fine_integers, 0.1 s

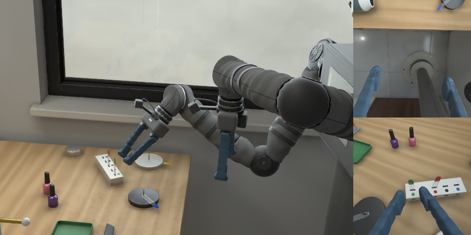R 656 -276 88, 67 20 -71, 32 -95 4, 30. L 413 48 242, 0 0 -100, -36 -93 0, 124. Camera 743 1344 1012, -13 -89 -43, -99 13 3
65617,-27636,8800,-27888,-4828,-11491,2962,41315,4799,24244,30864,-5821,23,12400

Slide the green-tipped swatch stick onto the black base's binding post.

65757,-27714,8382,-27580,-4149,-11681,2962,41314,4798,24242,30868,-5820,19,12400
